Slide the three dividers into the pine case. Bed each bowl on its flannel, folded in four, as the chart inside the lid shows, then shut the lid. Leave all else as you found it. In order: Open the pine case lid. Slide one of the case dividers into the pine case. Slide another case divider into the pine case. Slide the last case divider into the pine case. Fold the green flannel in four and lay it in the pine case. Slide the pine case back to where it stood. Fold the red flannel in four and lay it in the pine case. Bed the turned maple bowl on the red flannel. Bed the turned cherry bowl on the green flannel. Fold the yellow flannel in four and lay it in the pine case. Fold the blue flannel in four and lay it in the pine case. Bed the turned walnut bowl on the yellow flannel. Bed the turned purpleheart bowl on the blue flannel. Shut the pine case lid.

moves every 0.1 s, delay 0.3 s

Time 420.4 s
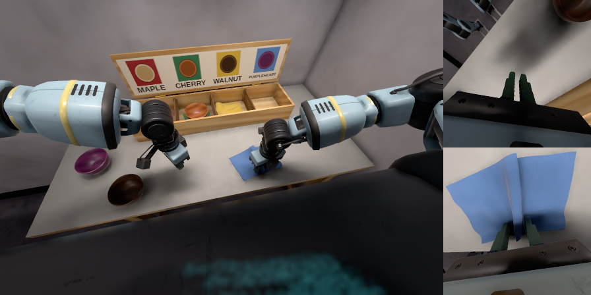C556 R539633317499600500592500539033e607541308 L463612310500600500427500569011e399527280 E488555

hold
R500498500e498495501
R500495500500500499507
R499492503500501500500
R498493507
R496495512500502500500
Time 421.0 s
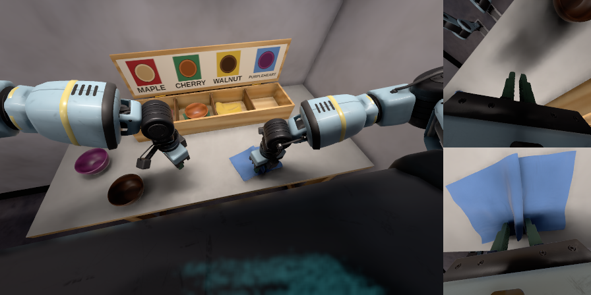C556 R539632317500600500592500539035e606540308 L462612310500600500427500569011e399527280 E488555

R494499515500502499500
R495502515500502500500
R495504514500502500503
R496506510
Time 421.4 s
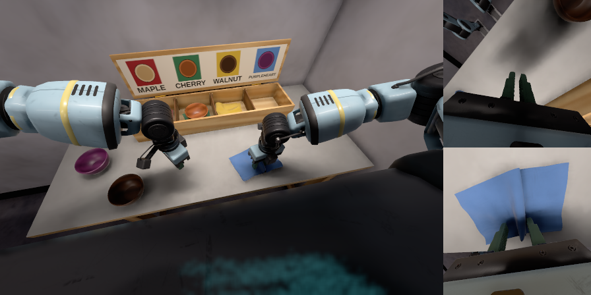C556 R538630320500600500593500537040e606539308 L462612310500600500427500569011e399527280 E488555

R498507506
hold
R500501501500500500497
R500500500500500500490
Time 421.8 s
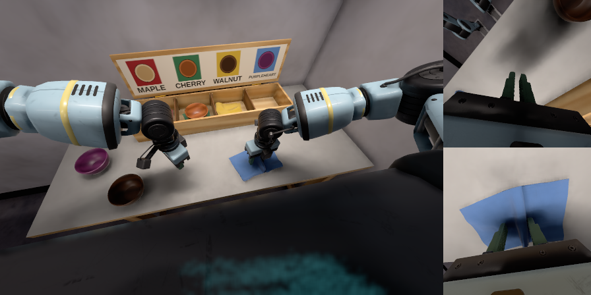C556 R536632326500600500594500535043e602540310 L462612310500600500427500569011e399527280 E488555

R500500500500500500490
R500500500500500500490
hold
R500500500500500500497
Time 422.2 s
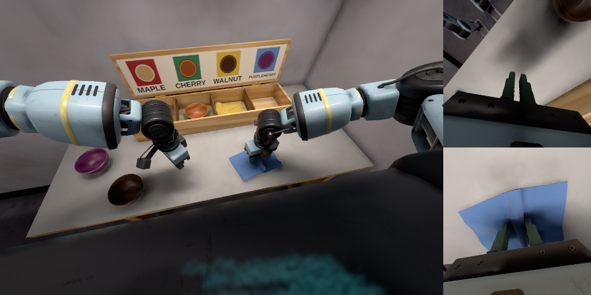C556 R536633326500600500594500535030e602540310 L462612310500600500428500569011e399527280 E488555

hold
R500500500500500500490
R500500500500500500490
R500500500500500500494
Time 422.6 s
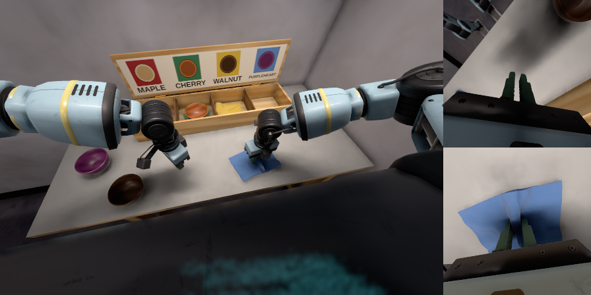C556 R536633326500600500594500535020e602540310 L462612310500600500427500569011e399527280 E488555

R500500500500500500494
R500501500500501500495
hold
hold
